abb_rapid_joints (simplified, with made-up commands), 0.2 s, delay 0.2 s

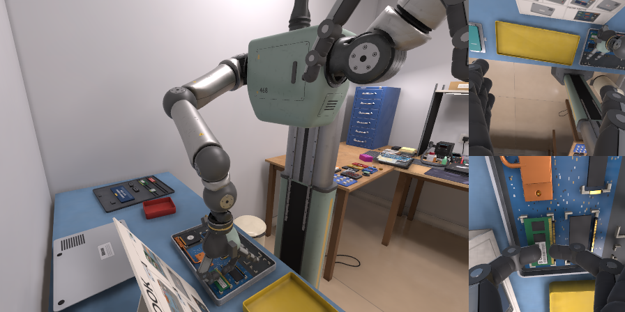R joints 70 -8 -108 70 -69 -12 -9, 420 105 25, -3 0 -100, -100 4 3, 7, tips 0 -15 129, 23 102 129, 0 10 131, -23 103 129. L joints -5 138 21 117 -74 47 -134, 412 364 513, 0 0 -100, 0 -100 0, 126, tips 0 76 145, 23 -74 147, 0 -74 147, -23 -74 147. Torso joints 852. Base. Camera 690 464 482, -62 -73 -28, -77 64 3
T_ROB_R: MoveAbsJ [69.9,-8.4,-108.4,69.9,-69.1,-12.0,-8.8], v10, fine, tool0;
T_ROB_R: g_MoveTo 7.2;
T_ROB_R: Set_thumb [0.0,-15.2,129.5];
T_ROB_R: Set_index [23.0,102.2,129.4];
T_ROB_R: Set_middle [0.0,9.7,130.6];
T_ROB_R: Set_ring [-23.0,102.8,129.1];
T_ROB_L: MoveAbsJ [-4.9,138.1,21.5,116.7,-73.9,47.4,-134.3], v10, fine, tool0;
T_ROB_L: g_MoveTo 126.1;
T_ROB_L: Set_thumb [0.0,75.7,144.9];
T_ROB_L: Set_index [23.0,-74.1,146.5];
T_ROB_L: Set_middle [0.0,-74.1,146.5];
T_ROB_L: Set_ring [-23.0,-74.1,146.5];
Set_torso [852.2];
Set_base [0.0,0.0,0.0];

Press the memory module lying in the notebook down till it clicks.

T_ROB_R: MoveAbsJ [68.3,-8.3,-109.8,68.2,-67.0,-12.8,-10.4], v40, fine, tool0;
T_ROB_R: g_MoveTo 0.0;
T_ROB_R: Set_thumb [0.0,-9.7,128.5];
T_ROB_R: Set_index [23.0,101.9,129.9];
T_ROB_R: Set_middle [0.0,4.7,130.6];
T_ROB_R: Set_ring [-23.0,102.7,129.2];
T_ROB_L: MoveAbsJ [-5.1,138.2,21.4,116.5,-73.8,47.4,-134.4], v10, fine, tool0;
Set_base [-0.1,0.1,0.0];
